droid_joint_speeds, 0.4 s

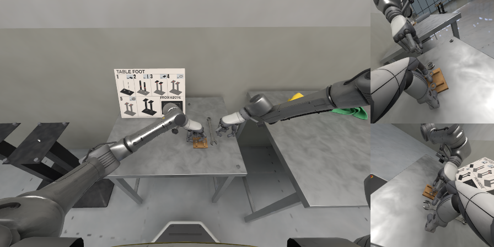R joints 85 58 -129 89 -2 34 71, 573 -210 812, -11 6 -99, 8 100 5, 14, tips 16 29 122, 18 72 123, 6 47 80, -11 43 71. L joints 42 19 -48 92 67 -68 -24, 573 -60 765, -12 -6 -99, -11 99 -5, 15, tips 16 -29 123, 18 -72 124, 7 -47 80, -11 -43 71. Torso joints 706. Base. Head 0 48. Camera 135 -2 1403, 67 0 -75, 0 -100 0

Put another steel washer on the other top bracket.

[0.00, 0.00, 0.00, 0.00, 0.00, 0.00, 0.00, 0.86, 0.000, 0.000, 0.000, 0.000, 0.000, 0.000, 0.000, 0.000, 0.000, 0.000, 0.000, 0.000, 0.00, 0.00, 0.00, 0.00, 0.00, 0.00, 0.00, 0.95, 0.002, -0.014, 0.000, 0.001, 0.014, 0.000, 0.000, 0.000, 0.000, 0.000, 0.000, 0.000, 0.000, 0.000, 0.000, 0.000, 0.00, 0.00]
